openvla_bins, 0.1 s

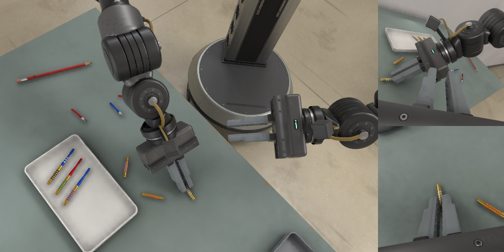R -10 121 630, 33 84 43, -81 49 -33, 6. L 84 9 556, -99 7 12, -5 -98 17, 16. Camera 636, 11 -42 -90

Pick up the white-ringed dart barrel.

129 123 118 126 127 124 0 128 128 128 151 125 124 36
